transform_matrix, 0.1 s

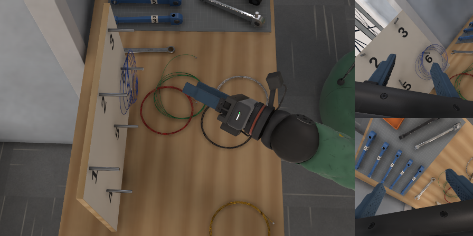R 566 -571 274, 0 0 -100, 0 100 0, 110. L 842 -292 229, 22 -98 -3, -55 -10 -83, 64. Camera 1129 -10 996, -26 -32 -91, -69 72 -5
right matrix: -1.000 0.000 -0.003 0.566 0.000 1.000 0.001 -0.571 0.003 0.001 -1.000 0.274; gripper: 0.110
left matrix: -0.805 -0.552 0.216 0.842 -0.194 -0.099 -0.976 -0.292 0.560 -0.828 -0.028 0.229; gripper: 0.064

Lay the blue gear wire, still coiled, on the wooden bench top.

right matrix: -1.000 0.000 -0.001 0.565 0.000 1.000 0.000 -0.571 0.001 0.000 -1.000 0.274
left matrix: -0.794 -0.508 0.334 0.842 -0.285 -0.173 -0.943 -0.314 0.537 -0.844 -0.007 0.216; gripper: 0.061
